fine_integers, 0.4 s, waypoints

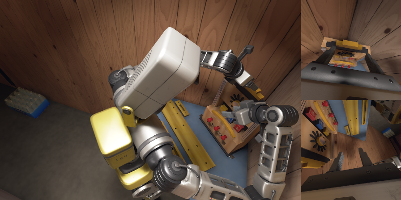R 395 -125 434, 3 64 -77, -100 4 -1, 48. L 513 -57 498, 74 -11 -66, -10 -99 5, 92. Base. Camera -68 -329 1018, 27 55 -79, 89 -45 -1
39535,-12548,43384,-17709,18485,6392,4760,51318,-5707,49795,27865,-1071,12481,9170,0,0,0

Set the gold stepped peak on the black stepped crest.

39497,-12580,43344,-17707,18486,6382,4760,46313,-4967,49795,28571,-750,12736,9170,7,2,4
